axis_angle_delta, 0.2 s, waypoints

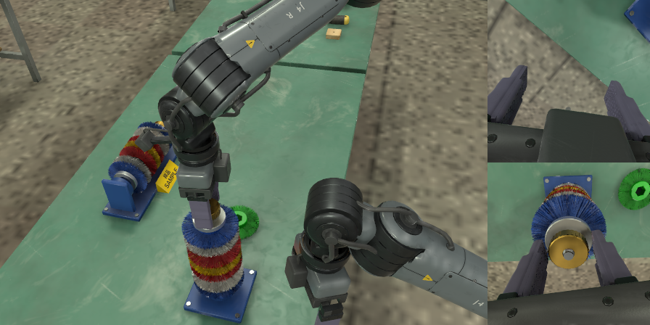R 657 -205 256, 0 0 -100, -36 -93 0, 53. L 536 -21 189, 12 0 -99, 0 -100 0, 94. Base. Camera 686 345 850, -13 -73 -67, -97 23 -6

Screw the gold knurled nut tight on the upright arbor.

right position: 0.0 0.0 0.0; rotation: 0.00 0.00 1.00 25.4
left position: 0.0 0.0 0.0
